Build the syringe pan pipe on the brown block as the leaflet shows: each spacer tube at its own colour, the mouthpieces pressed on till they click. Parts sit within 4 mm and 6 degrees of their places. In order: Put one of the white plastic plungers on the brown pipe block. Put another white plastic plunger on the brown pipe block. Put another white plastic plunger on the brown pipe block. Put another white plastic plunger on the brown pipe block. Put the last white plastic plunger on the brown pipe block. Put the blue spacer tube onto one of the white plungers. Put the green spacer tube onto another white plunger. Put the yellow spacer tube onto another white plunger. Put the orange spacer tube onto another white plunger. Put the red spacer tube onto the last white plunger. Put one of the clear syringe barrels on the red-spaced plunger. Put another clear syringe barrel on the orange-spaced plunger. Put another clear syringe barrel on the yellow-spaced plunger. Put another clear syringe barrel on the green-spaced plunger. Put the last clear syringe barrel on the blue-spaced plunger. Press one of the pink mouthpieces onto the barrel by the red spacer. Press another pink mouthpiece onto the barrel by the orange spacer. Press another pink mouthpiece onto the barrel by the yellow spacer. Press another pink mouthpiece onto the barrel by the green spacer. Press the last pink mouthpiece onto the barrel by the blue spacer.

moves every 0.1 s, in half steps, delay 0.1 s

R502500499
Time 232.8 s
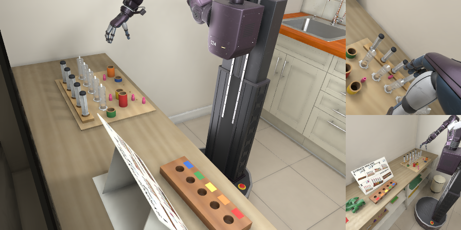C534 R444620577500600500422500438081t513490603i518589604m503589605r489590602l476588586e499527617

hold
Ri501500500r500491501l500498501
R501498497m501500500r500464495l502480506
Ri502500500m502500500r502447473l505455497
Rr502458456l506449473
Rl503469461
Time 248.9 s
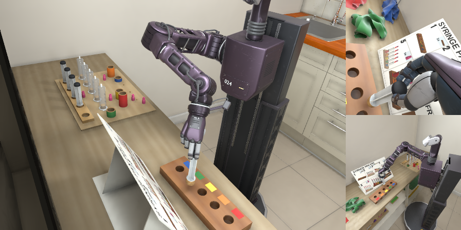C534 R526645408500600500473500404020t512522604i520555605m505556605r491536547l482535542e493584484

R585502421498498501500e570546429
R580502425e567568436
R570502435e566564447
R557502446
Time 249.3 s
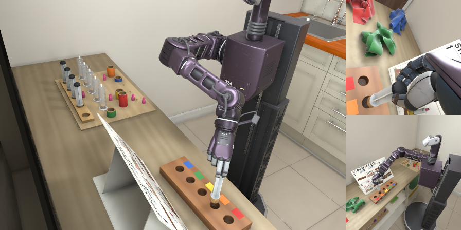C534 R544645392500600500474500403020t512523604i520555605m505556605r491536547l482535542e508592469

R542502462
R526500478
R511498490
R501498497
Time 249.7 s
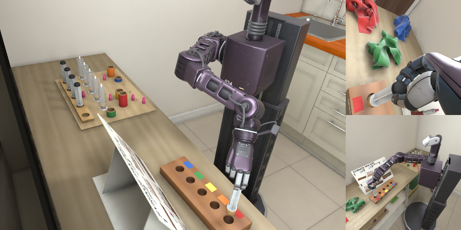C534 R554646384500600500474500403020t512523604i520555605m505556605r491536547l482535542e519598462

hold
hold
Rt503518495i499492498
hold
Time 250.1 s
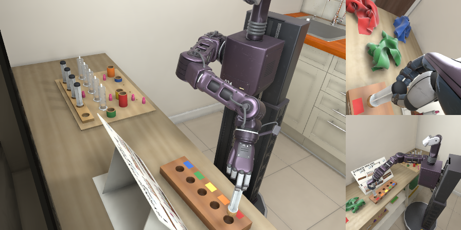C534 R554646383500600499474499403020t512523604i520555605m505556605r491536547l482535542e520598462

hold
R501500504
Rt501516495i498493498m500491497
Rt501512497i499494499m501493498
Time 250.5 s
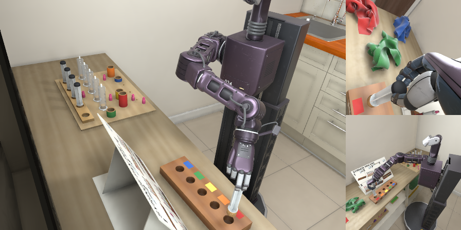C534 R554646383500600499474499403020t513523604i520555605m505555605r491536547l482535542e520598462

R501498502
Ri499494498
Rt501513497
R497506497
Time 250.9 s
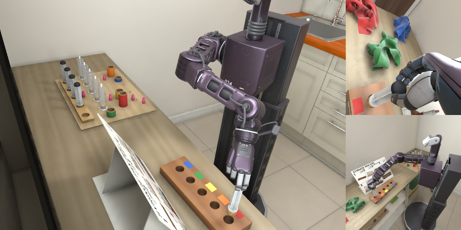C534 R554646384500600499474499403021t513522605i520555605m506556606r491536547l482535542e520598462

R491516493499502498500
R491520493499504498500t501515496m499492497
R494522494499504498500
R497520497e502524495
